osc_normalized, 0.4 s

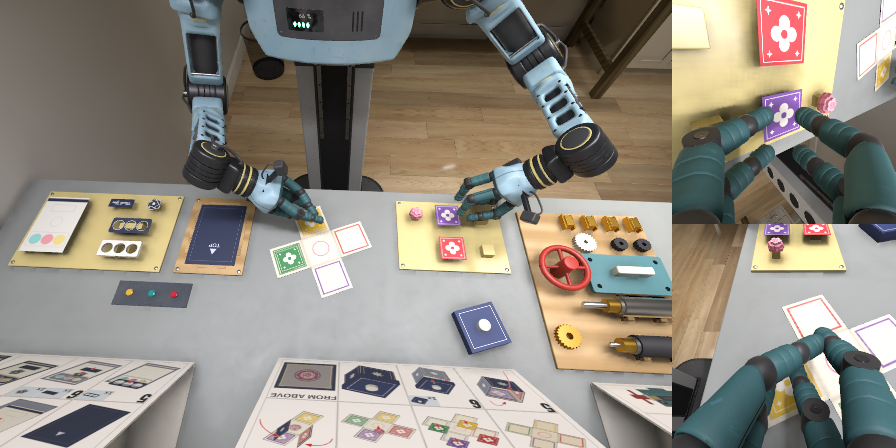R 366 -25 856, -1 81 -59, 100 2 0, 0, tips 19 23 123, 19 33 139, -19 11 140, -19 -12 140. L 349 304 861, 0 -60 -80, 0 -80 60, 16, tips 19 16 131, 19 -16 131, -19 -16 131, -19 16 131. Base. Camera 744 50 1445, -50 -3 -87, -6 100 0

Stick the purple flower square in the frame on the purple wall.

[0.000, 0.000, 0.000, 0.000, 0.000, 0.000, 1.00, 0.000, 0.000, 0.000, 0.000, 0.000, 0.000, 0.000, 0.000, 0.000, 0.000, 0.000, 0.000, 0.001, -0.005, -0.032, -0.002, -0.006, 0.000, 0.71, 0.000, 0.000, 0.000, 0.000, 0.000, 0.000, 0.000, 0.000, 0.000, 0.000, 0.000, 0.000, 0.000, 0.000, 0.000]
